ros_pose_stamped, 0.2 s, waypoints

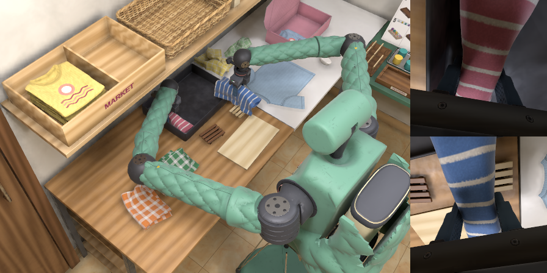R 686 -320 962, 0 0 -100, 10 -100 0, 43. L 877 -45 831, 0 0 -100, 9 -100 0, 43. Base. Camera -135 878 2474, 39 -46 -80, -73 -68 4
right_pose: {position: {x: 0.6855, y: -0.3197, z: 0.9618}, orientation: {x: -0.999, y: -0.048, z: -0.001, w: 0.001}}
right_gripper: {position: 0.0432}
left_pose: {position: {x: 0.8769, y: -0.0452, z: 0.8308}, orientation: {x: -0.999, y: -0.047, z: 0.001, w: 0.001}}
left_gripper: {position: 0.0430}
base: {forward: 0.0000, left: 0.0000, turn_left: 0.000}

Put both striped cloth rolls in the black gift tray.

right_pose: {position: {x: 0.6856, y: -0.3197, z: 0.9624}, orientation: {x: -0.999, y: -0.048, z: -0.001, w: 0.001}}
right_gripper: {position: 0.0396}
left_pose: {position: {x: 0.8770, y: -0.0450, z: 0.8272}, orientation: {x: -0.999, y: -0.047, z: 0.001, w: 0.001}}
left_gripper: {position: 0.0391}
